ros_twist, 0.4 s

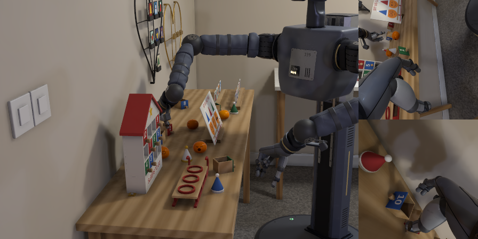R 546 -413 79, -42 -38 -82, 68 -73 0, 72, tips 15 3 124, 24 90 126, 6 90 125, -10 40 66, -21 39 59. L 518 197 36, 40 -12 -91, 29 96 0, 72, tips 15 -3 124, 24 -90 126, 6 -90 126, -10 -40 66, -21 -39 59. Base. Camera 1548 1163 667, -55 -78 -29, -81 59 -4

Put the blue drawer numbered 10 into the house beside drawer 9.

right_twist: {linear: {x: 0.000, y: 0.000, z: -0.005}, angular: {x: 0.00, y: 0.00, z: 0.00}}
right_gripper: {position: 0.072}
right_thumb: {thumb_x: 0.000, thumb_y: 0.000, thumb_z: 0.000}
right_index: {index_x: 0.000, index_y: 0.000, index_z: 0.000}
right_middle: {middle_x: 0.000, middle_y: 0.000, middle_z: 0.000}
right_ring: {ring_x: 0.000, ring_y: 0.000, ring_z: 0.000}
right_little: {little_x: 0.000, little_y: 0.000, little_z: 0.000}
left_twist: {linear: {x: 0.000, y: 0.000, z: 0.000}, angular: {x: 0.00, y: 0.00, z: 0.00}}
left_gripper: {position: 0.072}
left_thumb: {thumb_x: 0.000, thumb_y: 0.000, thumb_z: 0.000}
left_index: {index_x: 0.000, index_y: 0.000, index_z: 0.000}
left_middle: {middle_x: 0.000, middle_y: 0.000, middle_z: 0.000}
left_ring: {ring_x: 0.000, ring_y: 0.000, ring_z: 0.000}
left_little: {little_x: 0.000, little_y: 0.000, little_z: 0.000}
cmd_vel: {linear: {x: 0.000, y: 0.000}, angular: {z: 0.000}}
